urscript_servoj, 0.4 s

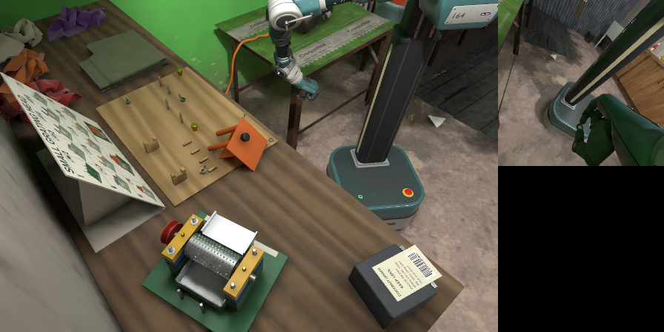R joints 152 105 92 85 36 37 -46, -144 -347 598, 0 2 -100, 4 100 2, 4, tips 18 33 107, 18 58 109, 6 45 63, -11 42 56, -22 42 51. Torso joints 672. Base. Camera 991 -667 1556, -64 4 -77, 8 100 -2
servoj([2.6497, 1.8276, 1.6027, 1.4877, 0.6370, 0.6531, -0.8042])
rq_move(245)
set_thumb([0.018, 0.033, 0.107])
set_index([0.018, 0.058, 0.109])
set_middle([0.006, 0.045, 0.063])
set_ring([-0.011, 0.042, 0.056])
set_little([-0.022, 0.042, 0.051])
set_torso([0.672])
set_base([0.000, 0.000, 0.0000])

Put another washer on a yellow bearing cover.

servoj([2.6787, 1.8606, 1.5854, 1.4431, 0.6228, 0.6558, -0.7791])
rq_move(255)
set_thumb([0.018, 0.037, 0.104])
set_index([0.019, 0.053, 0.106])
set_middle([0.006, 0.045, 0.062])
set_torso([0.718])
